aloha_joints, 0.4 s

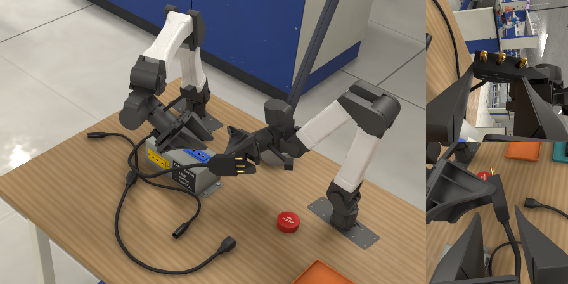R joints 28 20 81 70 34 92, 320 28 231, -32 77 -55, 88 45 11, 43. L joints 77 -9 157 -49 157 -100, 287 85 181, 98 -17 -6, 1 -31 95, 53. Camera 1180 921 1234, -55 -55 -63, -74 67 6
[1.349, -0.150, 2.737, -0.857, 2.748, -1.738, 0.71, 0.494, 0.355, 1.419, 1.225, 0.593, 1.606, 0.57]

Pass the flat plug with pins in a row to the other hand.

[1.350, -0.150, 2.739, -0.864, 2.749, -1.746, 0.58, 0.503, 0.355, 1.451, 1.184, 0.593, 1.623, 0.57]
